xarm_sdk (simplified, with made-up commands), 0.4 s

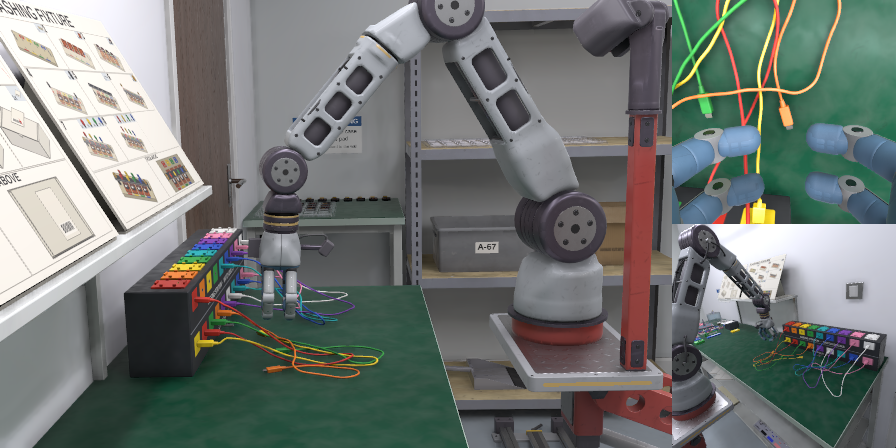R 783 89 97, 7 1 -100, -13 99 0, 28, tips 18 -22 131, 18 22 131, -18 22 130, -18 -22 131. Base. Camera 656 1373 476, 2 -99 -17, -100 -1 -2
arm.set_servo_cartesian([783.0, 89.2, 97.1, -179.8, 4.2, -172.8])
arm.set_gripper_position(190)
arm.move_thumb(18.3, -22.0, 130.6)
arm.move_index(18.4, 22.2, 131.0)
arm.move_middle(-18.4, 21.8, 130.4)
arm.move_ring(-18.4, -22.0, 130.5)
base.move(0.0, 0.0, 0.0)

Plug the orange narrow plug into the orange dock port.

arm.set_servo_cartesian([768.7, 91.7, 72.7, -180.1, 0.3, -171.4])
arm.set_gripper_position(189)
arm.move_thumb(18.3, -22.4, 130.8)
arm.move_index(18.4, 23.0, 130.4)
arm.move_middle(-18.4, 21.7, 130.5)
arm.move_ring(-18.4, -22.3, 130.2)
